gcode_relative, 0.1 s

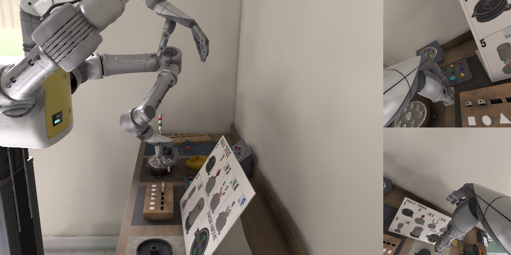R 557 -155 1357, 0 0 -100, 100 0 0, 104, tips 9 -10 133, 25 112 135, 7 113 135, -11 113 131. L 490 100 900, 12 -2 -99, -90 -43 -10, 0, tips 18 -43 123, 19 -60 124, 7 -47 76, -11 -44 67. Base. Camera 642 -1147 1468, -5 95 -31, 100 6 2

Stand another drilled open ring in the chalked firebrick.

T1 G91 G1 X0.0 Y-0.3 Z0.0
T2 G91 G1 X-1.4 Y-20.4 Z-2.5 A-0.3 B0.1 C-2.9 S0.0
